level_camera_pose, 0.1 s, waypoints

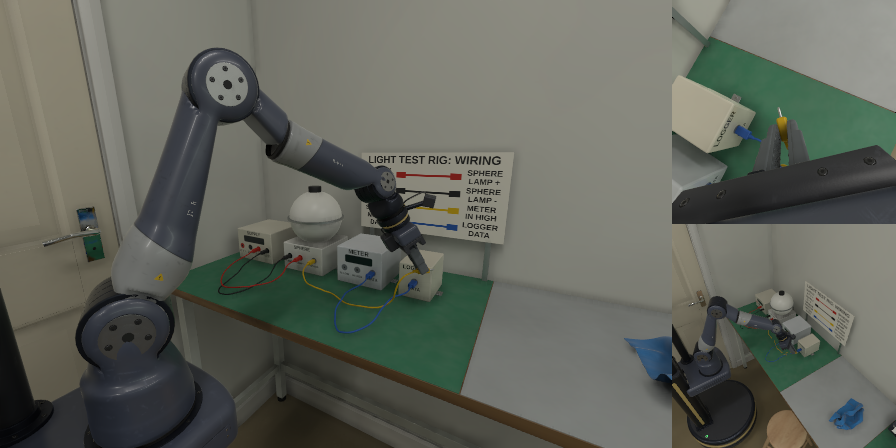R 191 274 678, 50 86 9, 18 0 -98, 12. Base. Camera 412, 0 24 97, 100 2 0
R548569419550586509518500402012 B500500500

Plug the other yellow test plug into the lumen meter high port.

R538566424547586517533501406000 B500501500
